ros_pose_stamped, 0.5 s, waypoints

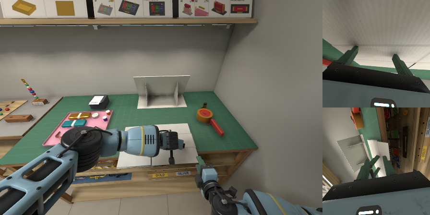R 400 -197 74, 92 0 -39, -39 0 -92, 37. L 543 -98 29, 51 -18 -84, 34 94 0, 99. Base. Camera 136 -5 624, 78 -4 -62, -6 -100 0
right_pose: {position: {x: 0.4001, y: -0.1970, z: 0.0738}, orientation: {x: -0.588, y: 0.589, z: -0.393, w: 0.392}}
right_gripper: {position: 0.0369}
left_pose: {position: {x: 0.5427, y: -0.0979, z: 0.0287}, orientation: {x: 0.166, y: 0.945, z: -0.048, w: 0.278}}
left_gripper: {position: 0.0990}
base: {forward: 0.0000, left: 0.0000, turn_left: 0.000}

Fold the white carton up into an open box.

right_pose: {position: {x: 0.3976, y: -0.1950, z: 0.0149}, orientation: {x: -0.516, y: 0.515, z: -0.487, w: 0.482}}
right_gripper: {position: 0.0399}
left_pose: {position: {x: 0.5402, y: -0.0975, z: 0.0238}, orientation: {x: 0.161, y: 0.948, z: -0.054, w: 0.270}}
left_gripper: {position: 0.0988}
base: {forward: 0.0001, left: 0.0001, turn_left: 0.000}
